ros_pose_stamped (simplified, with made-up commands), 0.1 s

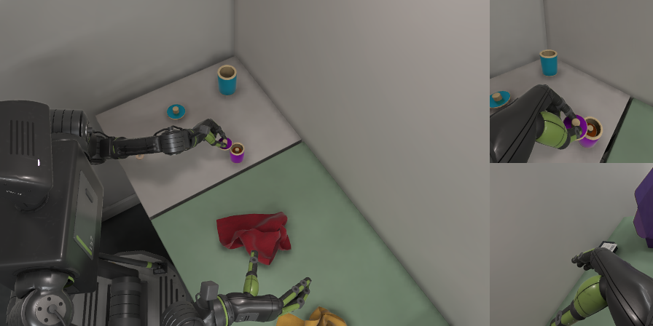R 510 -177 1245, 52 79 -33, 83 -56 -5, 96, tips 15 -12 123, 21 106 124, 4 106 125, -13 107 122, -28 104 102. L 428 367 901, 64 -9 -77, -13 -99 0, 4, tips 16 -33 125, 16 -59 125, 7 -44 63, -10 -43 56, -22 -41 51. Base. Camera 397 -431 2118, 7 50 -86, 100 -10 2
right_pose: {position: {x: 0.5101, y: -0.1773, z: 1.2452}, orientation: {x: -0.727, y: -0.368, z: -0.502, w: 0.290}}
right_gripper: {position: 0.0960}
right_thumb: {thumb_x: 0.0150, thumb_y: -0.0120, thumb_z: 0.1231}
right_index: {index_x: 0.0211, index_y: 0.1057, index_z: 0.1242}
right_middle: {middle_x: 0.0039, middle_y: 0.1063, middle_z: 0.1253}
right_ring: {ring_x: -0.0125, ring_y: 0.1067, ring_z: 0.1216}
right_little: {little_x: -0.0282, little_y: 0.1044, little_z: 0.1022}
left_pose: {position: {x: 0.4285, y: 0.3673, z: 0.9011}, orientation: {x: 0.937, y: -0.063, z: 0.342, w: 0.024}}
left_gripper: {position: 0.0039}
left_thumb: {thumb_x: 0.0161, thumb_y: -0.0329, thumb_z: 0.1245}
left_index: {index_x: 0.0156, index_y: -0.0591, index_z: 0.1255}
left_middle: {middle_x: 0.0068, middle_y: -0.0444, middle_z: 0.0633}
left_ring: {ring_x: -0.0105, ring_y: -0.0427, ring_z: 0.0565}
left_little: {little_x: -0.0217, little_y: -0.0414, little_z: 0.0512}
base: {forward: 0.0000, left: 0.0000, turn_left: 0.000}

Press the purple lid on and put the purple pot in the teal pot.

right_pose: {position: {x: 0.5100, y: -0.1772, z: 1.2453}, orientation: {x: -0.727, y: -0.367, z: -0.502, w: 0.290}}
left_pose: {position: {x: 0.4461, y: 0.3642, z: 0.8995}, orientation: {x: 0.937, y: -0.063, z: 0.342, w: 0.024}}
left_gripper: {position: 0.0000}
left_thumb: {thumb_x: 0.0164, thumb_y: -0.0415, thumb_z: 0.1222}
left_index: {index_x: 0.0167, index_y: -0.0509, index_z: 0.1232}
left_middle: {middle_x: 0.0068, middle_y: -0.0445, middle_z: 0.0632}
left_ring: {ring_x: -0.0102, ring_y: -0.0422, ring_z: 0.0565}
left_little: {little_x: -0.0212, little_y: -0.0414, little_z: 0.0512}
base: {forward: 0.0000, left: -0.0001, turn_left: 0.000}
